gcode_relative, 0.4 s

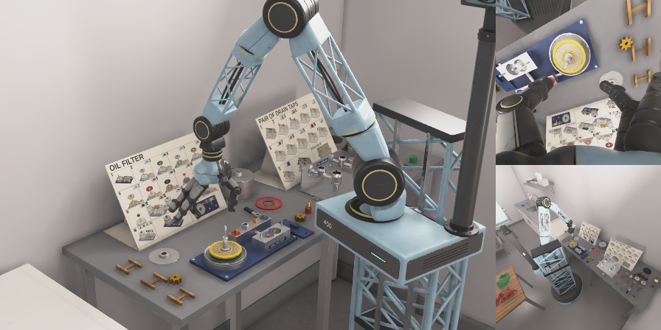R 328 -422 191, -2 -1 -100, 98 -19 -1, 86, tips 0 -59 176, 30 124 157, 0 51 178, -30 123 159. Base. Camera 1288 1243 1209, -50 -76 -41, -84 54 1

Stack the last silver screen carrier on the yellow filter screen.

G91 G1 X36.2 Y-33.4 Z-16.5 A0.1 B-0.3 C-35.9 S59.1
M100 (thumb) 0.0 9.3 -3.4
M100 (middle) 0.0 -10.7 -14.2
